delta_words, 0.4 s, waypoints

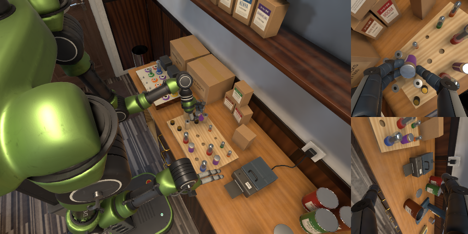R 107 789 240, 64 73 24, 69 -68 26, 126, tips 0 -75 146, 12 74 147, -12 74 147. L 106 827 622, 44 89 14, -30 29 -91, 23, tips 0 20 144, 12 -19 146, -12 -20 147. Base. Camera 996, -2 81 59, 100 2 0

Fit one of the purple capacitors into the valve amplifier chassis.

R right 0i500500500m500500500 L left 22 up 8 away 71 tipaway 20 cw 19 tipright 7 close 15t500471486i500524490m500527489 B500500500
